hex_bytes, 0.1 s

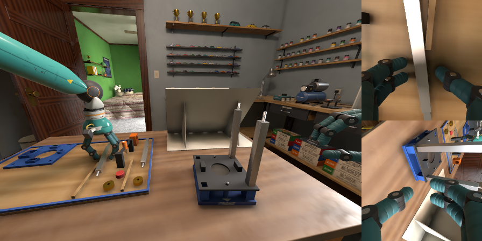R 312 127 229, -75 59 30, -55 -81 22, 22, tips 0 -20 146, 12 19 146, -12 19 146. L -293 260 400, 0 100 0, -98 0 -18, 37, tips 0 28 146, 12 -28 147, -12 -26 147. Base. Head 19 17. Camera 285, 0 30 96, 100 0 0

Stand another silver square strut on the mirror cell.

800800800800800800D368008008008008008008008008008177FD80180580078FC7D8007F27FD80080C800800816800800800800800800
